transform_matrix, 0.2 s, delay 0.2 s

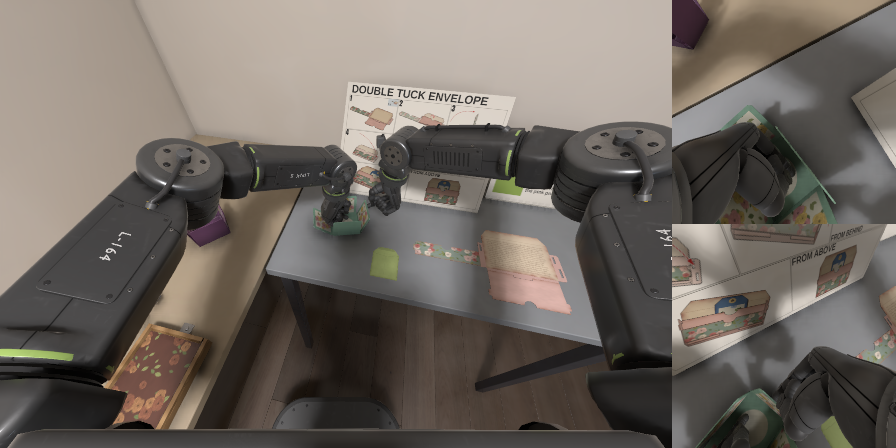R 590 -91 55, 1 65 -76, 12 -76 -64, 0, tips 18 37 67, 15 37 104, 5 36 62, -8 33 56, -19 32 50. L 589 -26 10, 11 -60 -80, 4 -80 60, 0, tips 18 -37 68, 15 -38 104, 5 -36 62, -8 -34 56, -19 -33 50. Base. Head 0 50. Camera 130 -1 534, 64 0 -77, 0 -100 0
right matrix: 0.992 0.124 0.012 0.590 0.086 -0.756 0.648 -0.091 0.089 -0.642 -0.761 0.055; gripper: 0.000; thumb: 0.018 0.037 0.067; index: 0.015 0.037 0.104; middle: 0.005 0.036 0.062; ring: -0.008 0.033 0.056; little: -0.019 0.032 0.050
left matrix: 0.993 0.044 0.108 0.589 0.100 -0.797 -0.596 -0.026 0.060 0.603 -0.796 0.010; gripper: 0.000; thumb: 0.018 -0.037 0.068; index: 0.015 -0.038 0.104; middle: 0.005 -0.036 0.062; ring: -0.008 -0.034 0.056; little: -0.019 -0.033 0.050
base: 0.000 0.000 0.000
head: 0.002 0.874

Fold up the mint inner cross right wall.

right matrix: 0.991 0.130 0.019 0.588 0.087 -0.756 0.649 -0.054 0.099 -0.641 -0.761 0.060; index: 0.015 0.039 0.104; ring: -0.009 0.033 0.056; little: -0.018 0.033 0.051
left matrix: 0.993 0.047 0.104 0.589 0.100 -0.799 -0.593 -0.026 0.055 0.600 -0.798 0.006; thumb: 0.018 -0.037 0.067; index: 0.011 -0.060 0.107; middle: 0.005 -0.036 0.063; little: -0.019 -0.032 0.050
